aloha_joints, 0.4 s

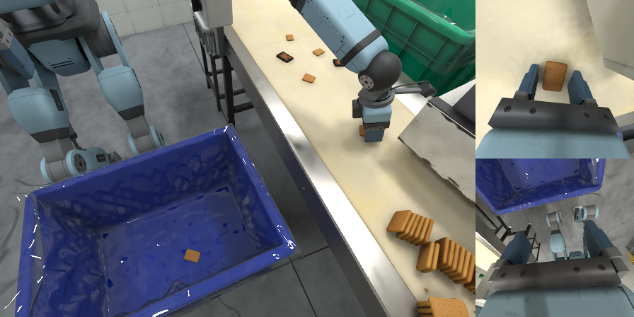R joints 82 4 -79 93 -97 101 -92, 502 97 1078, 0 0 -100, 0 -100 0, 94. L joints 72 54 -102 35 93 -51 44, 665 811 818, 17 27 -95, 85 -53 0, 53. Torso joints 311. Camera 928 360 1301, -52 16 -84, 34 94 -3
[1.253, 0.936, -1.788, 0.602, 1.624, -0.898, 0.762, 0.56, 1.439, 0.070, -1.371, 1.629, -1.694, 1.767, -1.608, 1.00, 0.311]

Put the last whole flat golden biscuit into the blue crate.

[1.253, 0.936, -1.788, 0.603, 1.623, -0.898, 0.762, 0.53, 1.439, 0.070, -1.371, 1.629, -1.694, 1.767, -1.608, 1.00, 0.311]
